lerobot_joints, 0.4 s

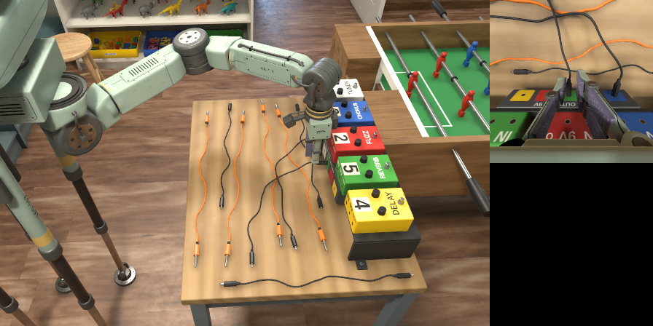R joints -40 99 85 80 -96 -94 -40, 826 -13 74, 6 0 -100, 3 100 0, 17. Torso joints 612. Base. Camera 583 -745 843, 5 68 -73, 100 -8 0
{"j1.pos": -39.5, "j2.pos": 99.4, "j3.pos": 84.6, "j4.pos": 80.3, "j5.pos": -96.3, "j6.pos": -94.4, "j7.pos": -39.7, "grip.pos": 14, "t1.pos": 611.7, "forward.pos": 0.0, "left.pos": 0.0, "turn_left.pos": 0.0}

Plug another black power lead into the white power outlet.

{"j1.pos": -48.0, "j2.pos": 101.4, "j3.pos": 83.5, "j4.pos": 82.6, "j5.pos": -98.5, "j6.pos": -95.7, "j7.pos": -54.3, "grip.pos": 30, "t1.pos": 612.4, "forward.pos": 0.0, "left.pos": 0.0, "turn_left.pos": 0.0}
